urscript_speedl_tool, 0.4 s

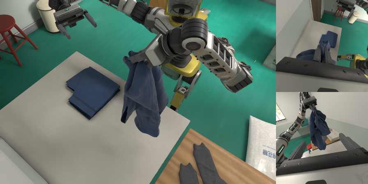R -218 545 677, 62 10 -78, -78 0 -63, 110. L 2 468 452, -67 68 29, 49 11 86, 9. Base. Camera 1052, 2 82 57, 100 -2 0

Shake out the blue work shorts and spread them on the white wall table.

speedl(in_tool([0.000, 0.000, 0.000, 0.00, 0.00, 0.00]), a=5) # right
rq_move(0) # right
speedl(in_tool([0.000, 0.000, 0.000, 0.00, 0.00, 0.00]), a=5) # left
rq_move(243) # left
set_base([0.000, 0.000, 0.000])
